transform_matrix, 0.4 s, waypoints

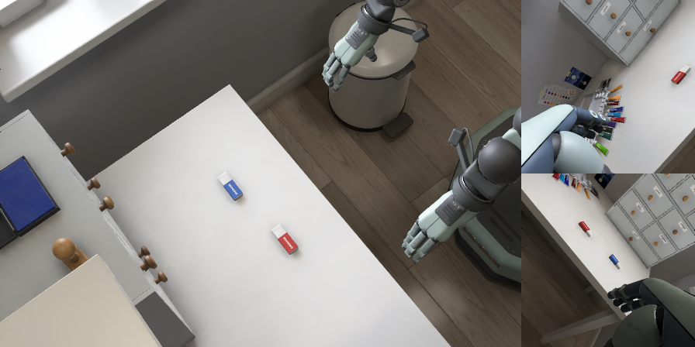R 440 -350 126, 0 0 -100, 100 0 0, 81, tips 13 -10 103, 18 89 104, 3 90 105, -11 90 102. L 573 8 234, 0 0 -100, -100 0 0, 81, tips 13 10 103, 18 -89 104, 3 -89 105, -11 -90 102. Camera 954 204 1436, -17 -35 -92, -80 59 -8
right matrix: 0.000 1.000 -0.003 0.440 1.000 0.000 0.002 -0.350 0.002 -0.003 -1.000 0.126; gripper: 0.081; thumb: 0.013 -0.010 0.103; index: 0.018 0.089 0.104; middle: 0.003 0.090 0.105; ring: -0.011 0.090 0.102
left matrix: -0.002 -1.000 -0.003 0.573 -1.000 0.002 0.002 0.008 -0.002 0.003 -1.000 0.234; gripper: 0.081; thumb: 0.013 0.010 0.103; index: 0.018 -0.089 0.104; middle: 0.003 -0.089 0.105; ring: -0.011 -0.090 0.102

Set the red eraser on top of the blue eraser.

right matrix: 0.001 1.000 -0.001 0.440 1.000 -0.001 0.001 -0.349 0.001 -0.001 -1.000 0.091
left matrix: 0.000 -1.000 -0.001 0.573 -1.000 0.000 0.001 0.008 -0.001 0.001 -1.000 0.199
